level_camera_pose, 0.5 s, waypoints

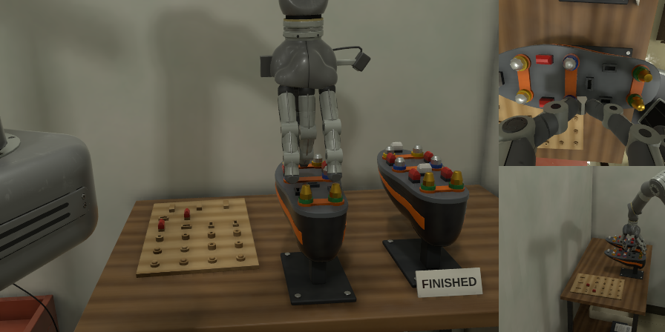R 78 217 770, 0 100 4, 4 4 -100, 8, tips 0 -16 176, 30 106 170, 0 15 178, -30 105 171. Base. Camera 427, -1 30 95, 100 3 0
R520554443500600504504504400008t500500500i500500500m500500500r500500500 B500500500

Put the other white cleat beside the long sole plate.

R523559440500600504504504400000t500504499m500493497
